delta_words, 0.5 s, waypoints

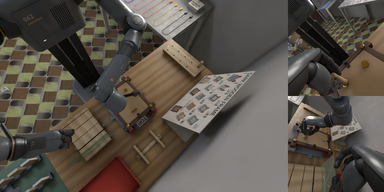R -284 558 23, 1 100 0, 97 -1 23, 9, tips 17 28 108, 25 64 109, 6 44 75, -13 40 66. L -136 689 247, -2 100 -1, 55 1 -84, 8, tips 17 -34 123, 25 -59 124, 6 -57 125, -13 -42 56. Base. Camera 805, 4 94 34, 100 -4 0

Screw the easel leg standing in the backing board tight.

R right 0 close 1t500500500i500500500m500500500r500500500 L left 1 near 1 ccw 9 tipright 1 open 4t500502500i500497500m500497500r500501500 B500500500
